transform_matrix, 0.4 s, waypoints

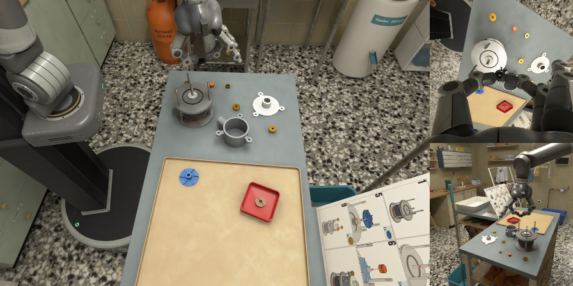R 513 -17 1072, 2 0 -100, 99 16 2, 14, tips 0 -22 159, 30 107 170, 0 15 160, -30 98 176. Camera 476 -603 1563, 6 53 -85, 99 -14 -2
matrix: -0.160 0.987 0.017 0.513 0.987 0.160 0.003 -0.017 0.001 0.017 -1.000 1.072; gripper: 0.014; thumb: 0.000 -0.022 0.159; index: 0.030 0.107 0.170; middle: 0.000 0.015 0.160; ring: -0.030 0.098 0.176

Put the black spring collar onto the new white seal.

matrix: -0.113 0.994 -0.002 0.475 0.994 0.113 -0.001 -0.033 -0.001 -0.003 -1.000 1.054; gripper: 0.000; thumb: 0.000 -0.015 0.155; index: 0.030 0.105 0.172; middle: 0.000 0.005 0.155; ring: -0.030 0.096 0.176
